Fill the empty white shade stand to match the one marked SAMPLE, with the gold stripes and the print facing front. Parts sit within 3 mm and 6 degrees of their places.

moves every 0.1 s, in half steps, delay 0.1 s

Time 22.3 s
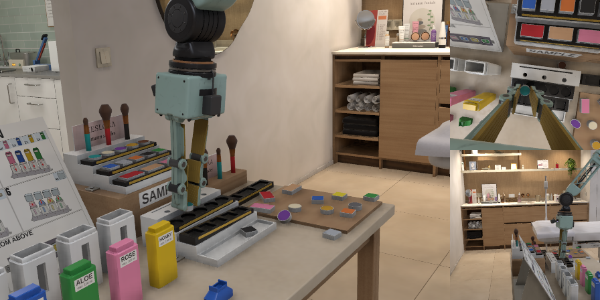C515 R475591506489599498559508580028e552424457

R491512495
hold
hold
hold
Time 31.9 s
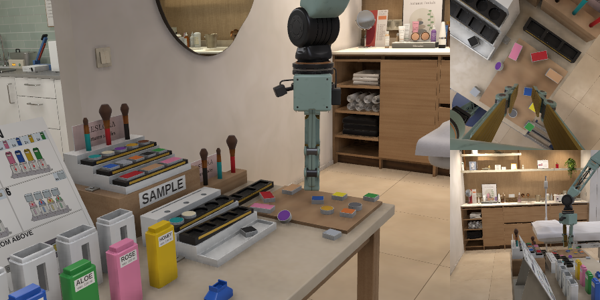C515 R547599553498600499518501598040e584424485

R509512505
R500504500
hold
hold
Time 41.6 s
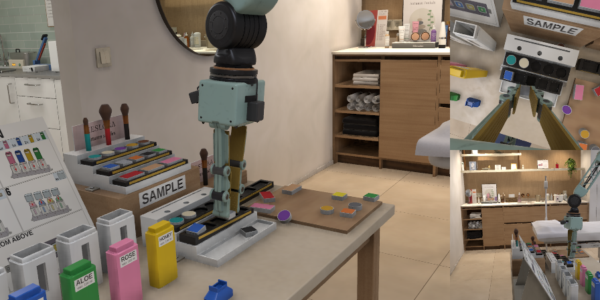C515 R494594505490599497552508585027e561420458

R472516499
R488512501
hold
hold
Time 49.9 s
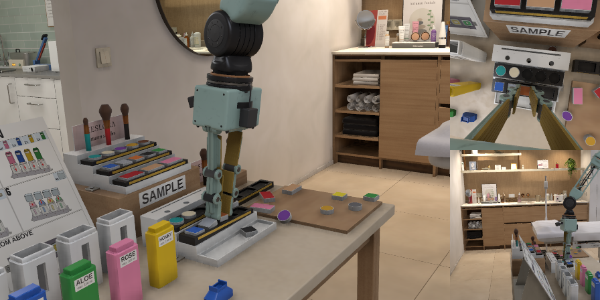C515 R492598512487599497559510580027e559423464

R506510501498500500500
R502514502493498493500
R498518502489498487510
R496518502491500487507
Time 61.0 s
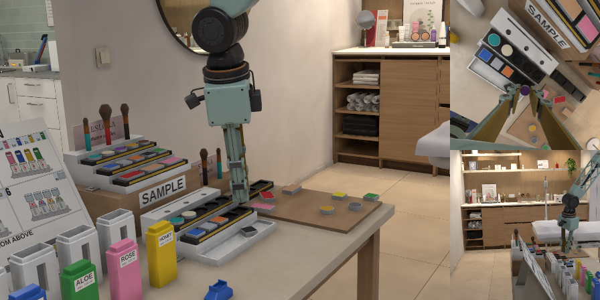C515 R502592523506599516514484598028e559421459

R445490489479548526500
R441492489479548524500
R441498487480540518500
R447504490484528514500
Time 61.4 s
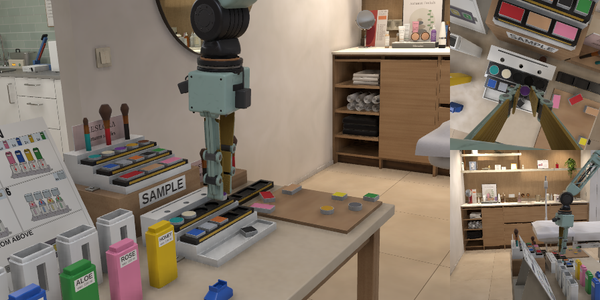C515 R491590521493600503548501588028e560422463

R463514492491514509500
R478516495
R490514499
R496506500
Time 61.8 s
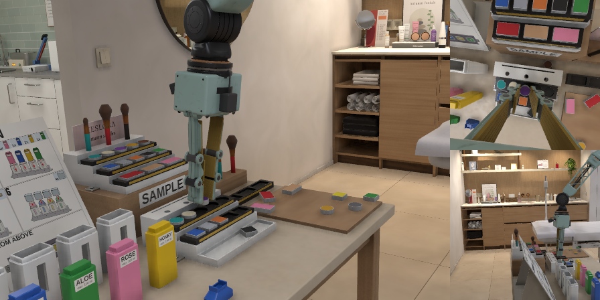C515 R483592519488599497559510580028e557425465

hold
hold
R500508500
R500514500498500500500
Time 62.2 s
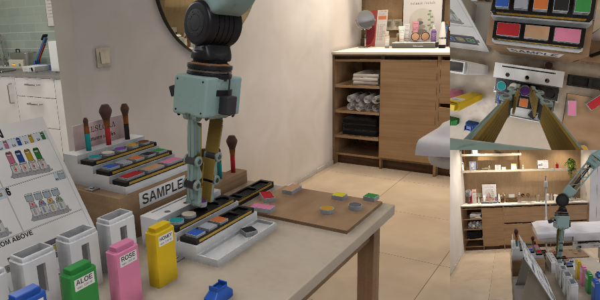C515 R483593519487599497559510580028e556426466

R500514500
R500508500
R504504500
hold
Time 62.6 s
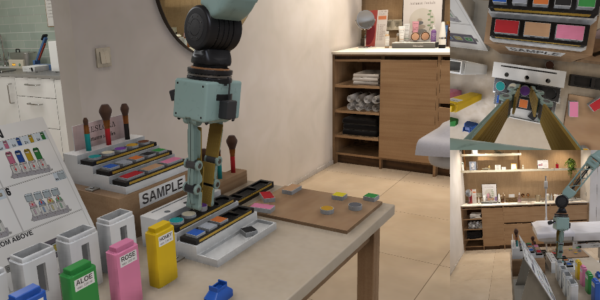C515 R483595519487599496559511580028e555427467

R502504502495500493500
R496506504489500487510
R496508504491500487508
hold
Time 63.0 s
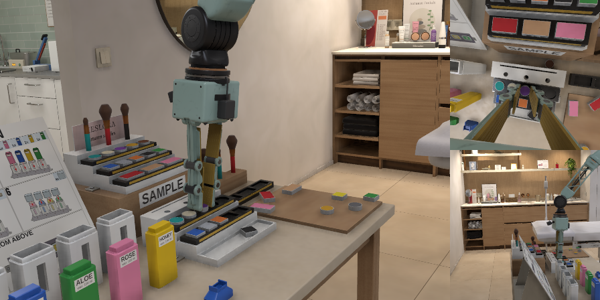C515 R483596519491599493559511580028e553429469

R500500498
R500502500500500500500
hold
hold
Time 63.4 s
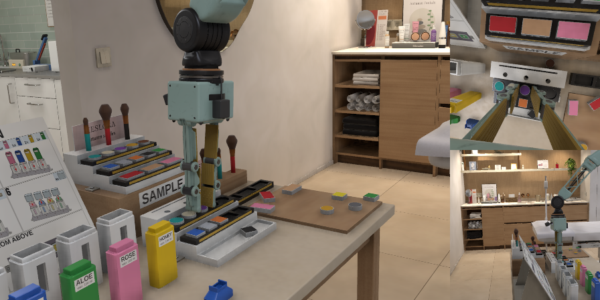C515 R483596520494599492559510580036e552431470

R504482500
R516462504500500500506
R555452512502500500500
R596466523502500498500
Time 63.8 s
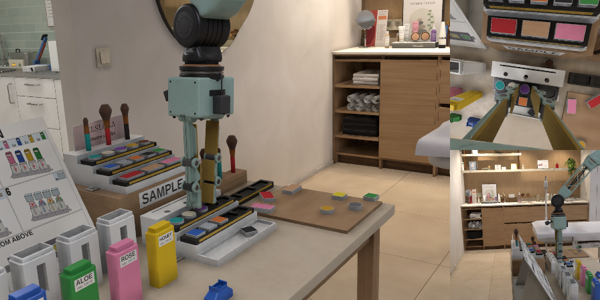C515 R484592520494599492559510580036e554429468

R621484530502500496500
R625502533505500495500
R625516531505500495500
R625520531505500493500
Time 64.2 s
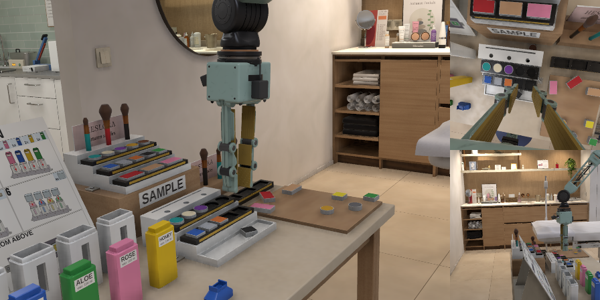C515 R506589526494600494559508580042e567421468

R625524531505500493500
R623528531507500493500
R623530531507500493500
R617532530505500493500
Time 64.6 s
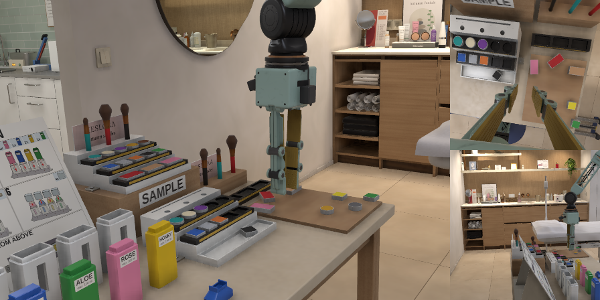C515 R531593532496600497560505580042e579419472

R594534525503500492500
R565534516
R529524507
R510514501
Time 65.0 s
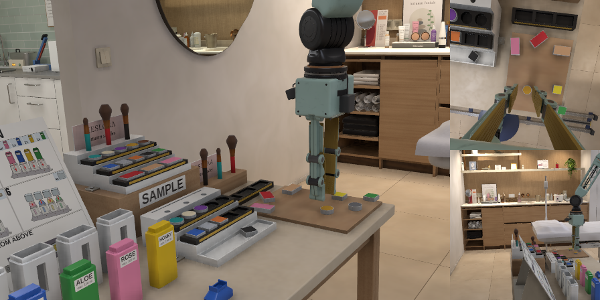C515 R550600537497600499560502580042e586419478

hold
hold
hold
R500518500502500498500
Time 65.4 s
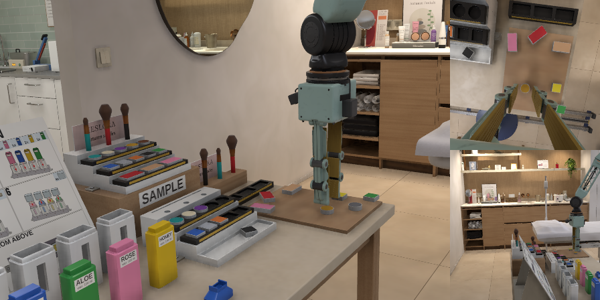C515 R552601537499600499560501580042e585420479

R500532500
R500532500
R500518500500500500476
hold
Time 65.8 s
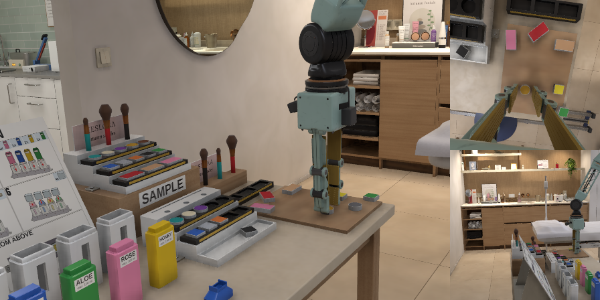C515 R552606537500600500560500580042e583422481

hold
hold
hold
hold
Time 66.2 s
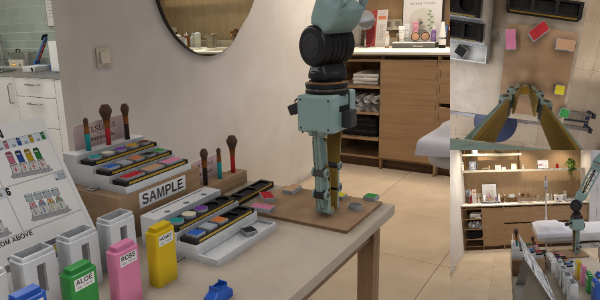C515 R552607537500600500560500580028e583423482

R498498500
R488482499
R472466497
R437454491500500502500
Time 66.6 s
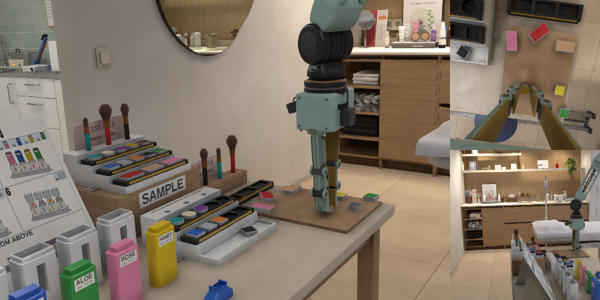C515 R550605537500600500560500580028e583422481

R403456485499500506500
R382462480497500508500
R376468479497498512500
R373474481496498514500
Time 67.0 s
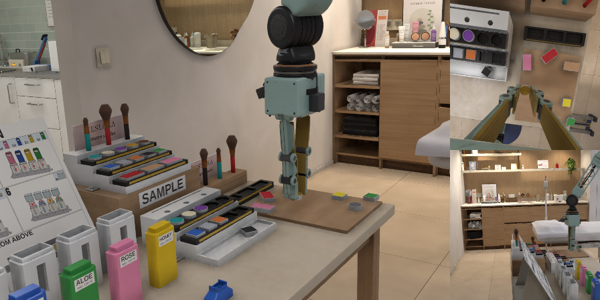C515 R531596534498600500560501580028e578420474

R373476481496500514500
R374480479496500514500
R376482479496500514500
R393490483497500512500
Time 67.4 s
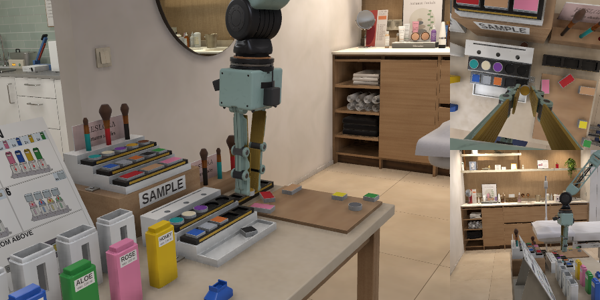C515 R505591529492600498559506580028e568422470

R415500488497500510500
R445512491
R470514496
R490512499
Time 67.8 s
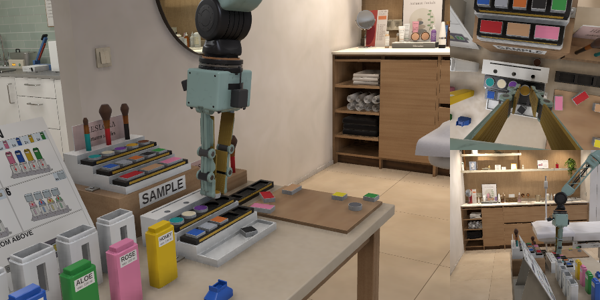C515 R489591527489599497559509580028e560426469

hold
hold
hold
R500510500
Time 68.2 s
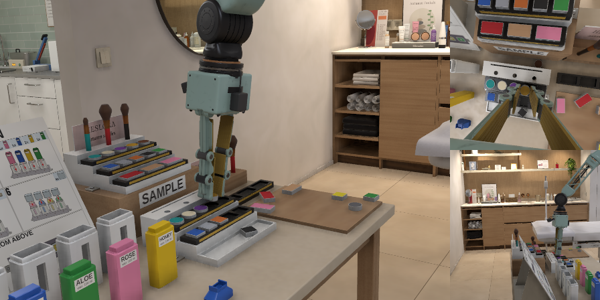C515 R489593527487599497559510580028e559426470

R500516500
R500516500
R502508500
R504502500
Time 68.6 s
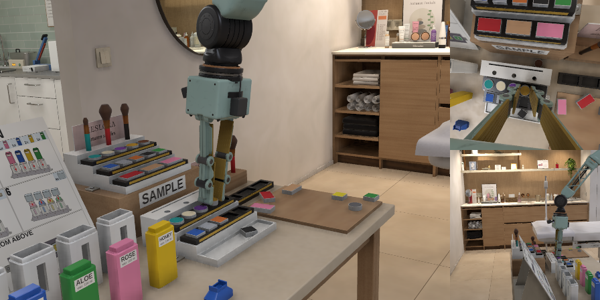C515 R489595527487599497559510580028e558427471

R504502502498500498500
R500504502495498491500
R496508504490498485510
R496508502491500489508
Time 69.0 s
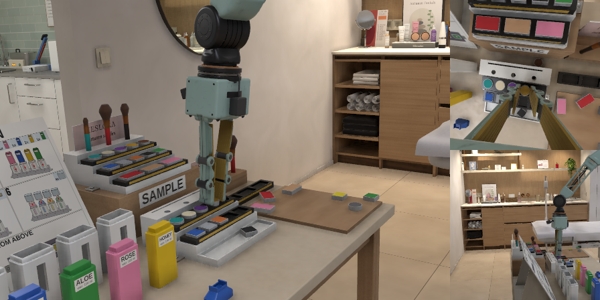C515 R489595527491599494559510580028e558428472

R498506502496500496500
hold
R500502500
hold
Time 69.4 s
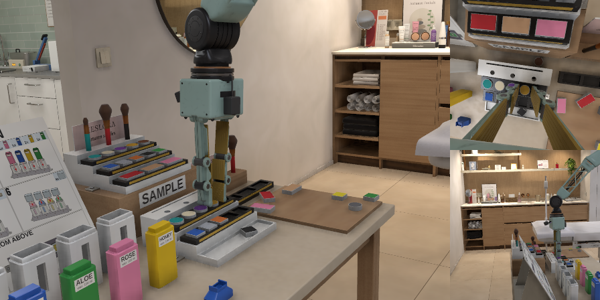C515 R489596527495599492559510580036e555431474

hold
hold
hold
R502486496500502500500
R511468489502506500504
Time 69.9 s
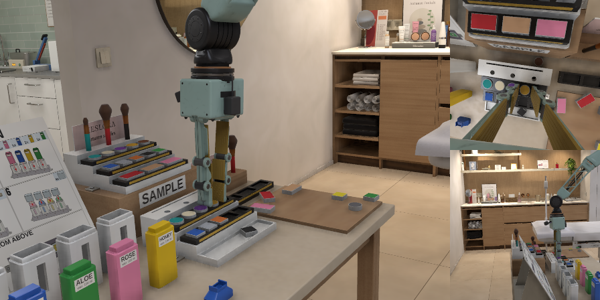C515 R489596527494600492559510580036e555431474

R534456468508520499500
R554460448512536497500
R564474439516546500500
R563492441518546500500
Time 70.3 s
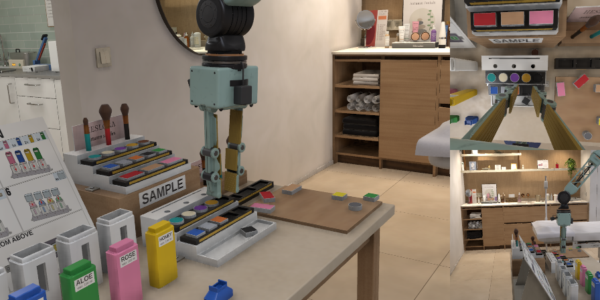C515 R496588520494600499572505569040e561423465

R554522450516542500500
R541542459512538499500
R529556473508530499500
R516556484504516498500
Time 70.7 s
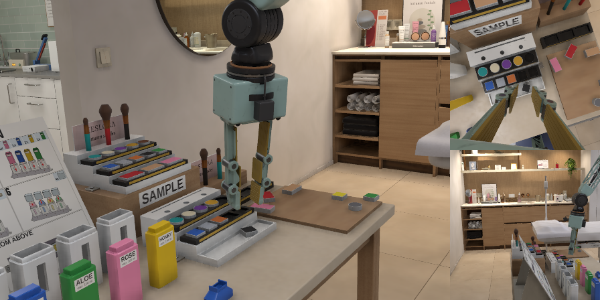C515 R507594510493599512589501545040e567415454

R507544493502506498500
R502526500
hold
hold
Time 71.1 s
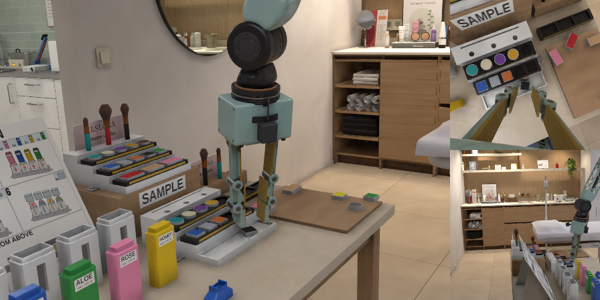C515 R508601509494599514591500540040e562418456

hold
R500518504487500494496
R497534506475500489500
R495536507477500491500
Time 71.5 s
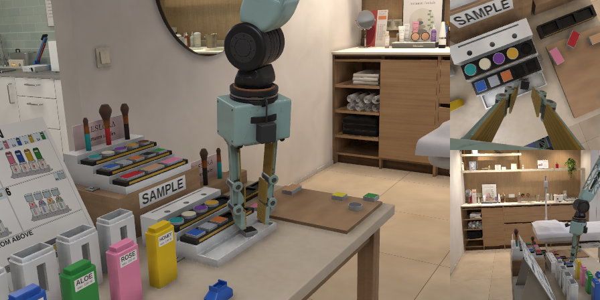C515 R508603509497600509591499540036e561419458

R498518500490500497480
R500506498
hold
R502508500
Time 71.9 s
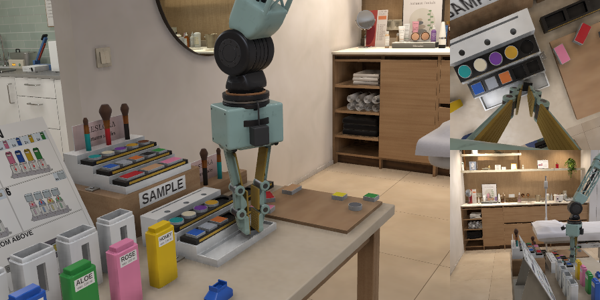C515 R508606509500600502591499541016e558424464

R500504500
R500492500
R500478500
R502450502
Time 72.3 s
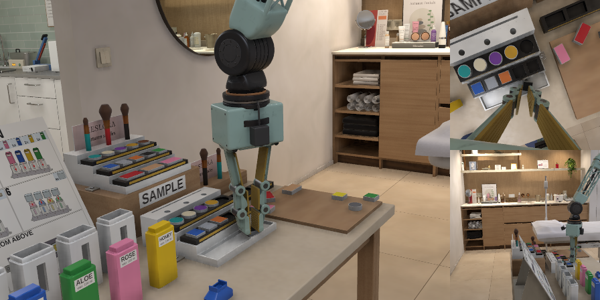C515 R508605510500600502591499540016e558424464

R500430502500496502500
R495428507497478506500
R488442513497458510500
R479470524498446514500
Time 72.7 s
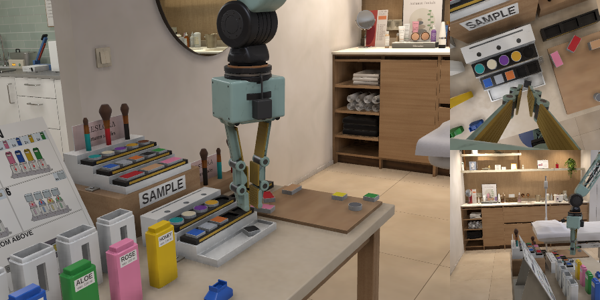C515 R507592510497600502587502549016e565418458

R473494527500444516500
R472516531500454514500
R474528529501466510500
R484530520501480506500
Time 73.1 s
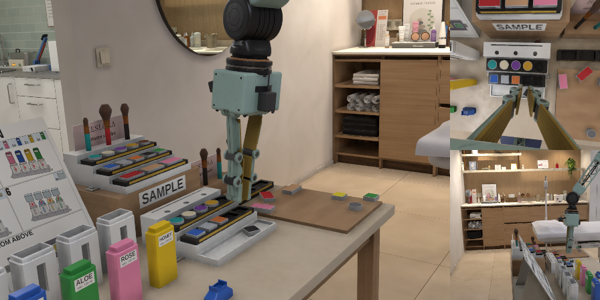C515 R502592516487599498564509576016e568418461

R491530511
R498518502
hold
hold
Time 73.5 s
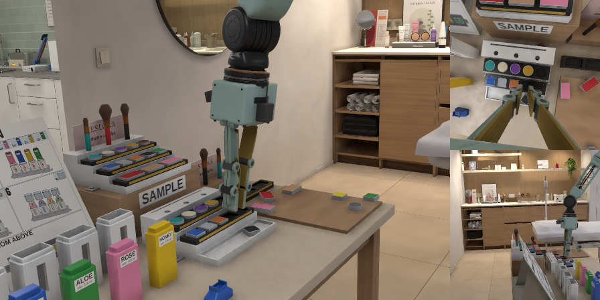C515 R500597518486599498559510580016e565422466

hold
R502486498498504500500
R506470497496510496521
R513458491491526487500
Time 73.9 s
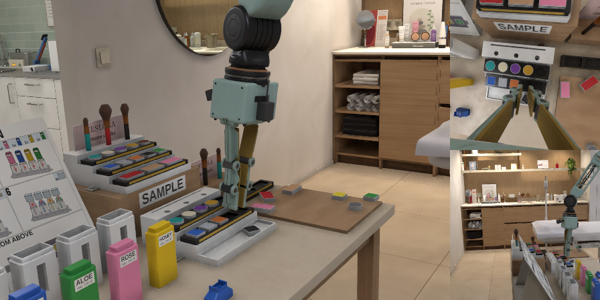C515 R501595518486599498561511579016e565421466

R520462484486540480500
R524470481483548474500
R529482479485548472500
R524520483487542474500
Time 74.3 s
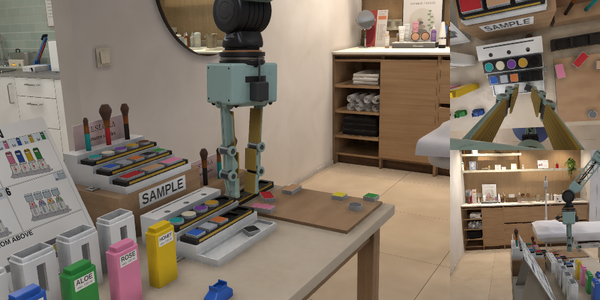C515 R505587515498600491581507558037e566419463

R522556484490532481500
R511576491493518489500
R504566496
R500538500500500498500
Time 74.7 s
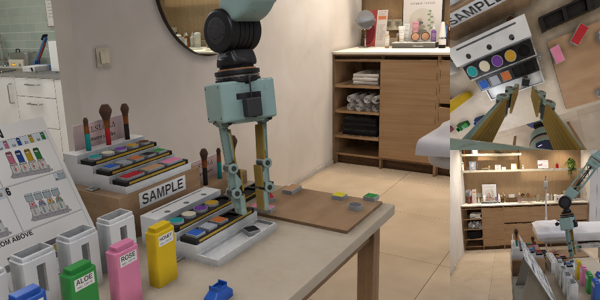C515 R509598512506599485591500541037e560425469

R500518500
hold
hold
hold
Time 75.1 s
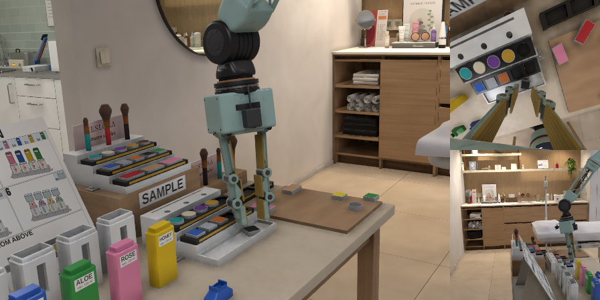C515 R509602512507599485591500541037e557428471

hold
R500518500
R500532500
R500532500
R500518500500500500479
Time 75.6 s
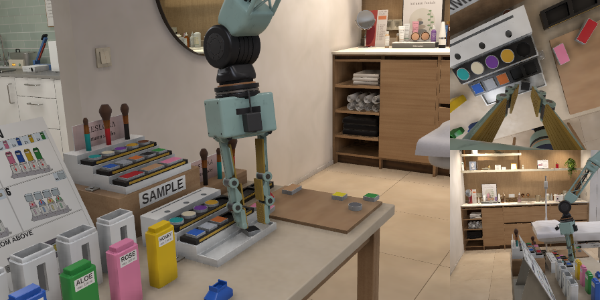C515 R508605512507599485591500542037e556430472

hold
hold
hold
R500498500
